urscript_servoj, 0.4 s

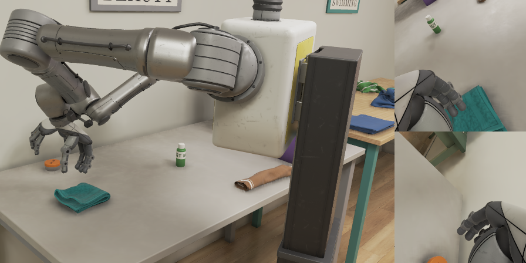R joints 70 39 -99 72 38 -24 35, 814 -172 90, 28 -26 -92, 68 73 0, 85, tips 10 1 134, 25 102 136, 7 102 135, -12 102 132. L joints 90 28 -105 89 113 -41 -38, 593 -9 122, 1 27 -96, 23 94 26, 51, tips 13 -17 134, 25 -85 135, 7 -85 136, -11 -85 131. Torso joints 826. Base. Camera -190 1013 667, 34 -89 -31, -92 -38 7
servoj([1.2219, 0.6796, -1.7365, 1.2490, 0.6623, -0.4267, 0.6084]) # right
rq_move(47) # right
set_thumb([0.010, 0.001, 0.134]) # right
set_index([0.025, 0.102, 0.136]) # right
set_middle([0.007, 0.102, 0.135]) # right
set_ring([-0.012, 0.102, 0.132]) # right
servoj([1.5711, 0.4912, -1.8341, 1.5578, 1.9645, -0.7186, -0.6602]) # left
rq_move(129) # left
set_thumb([0.013, -0.017, 0.134]) # left
set_index([0.025, -0.085, 0.135]) # left
set_middle([0.007, -0.085, 0.136]) # left
set_ring([-0.011, -0.085, 0.131]) # left
set_torso([0.826])
set_base([0.000, 0.000, 0.0000])

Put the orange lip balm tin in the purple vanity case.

servoj([1.2057, 0.6672, -1.7353, 1.2171, 0.6599, -0.4081, 0.5997]) # right
rq_move(45) # right
set_thumb([0.011, 0.001, 0.134]) # right
set_thumb([0.013, -0.018, 0.134]) # left
set_index([0.025, -0.084, 0.135]) # left
set_middle([0.007, -0.084, 0.136]) # left
set_base([0.000, 0.000, 0.0002])
